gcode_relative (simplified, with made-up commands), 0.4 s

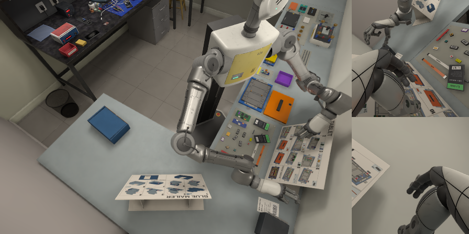R 755 -114 189, 71 49 -50, 41 29 87, 67, tips 12 9 133, 26 92 136, 7 92 135, -11 43 72. L 520 180 203, -2 1 -100, -37 93 1, 38, tips 14 -24 134, 26 -77 136, 7 -77 135, -11 -43 72. Base. Camera 594 -622 1092, -44 20 -87, 41 91 0

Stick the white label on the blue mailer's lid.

T1 G91 G1 X5.0 Y-5.9 Z-12.0 A-11.2 B10.7 C11.6 S67.0
T2 G91 G1 X0.1 Y-0.3 Z0.0 A0.0 B0.0 C0.0 S38.2
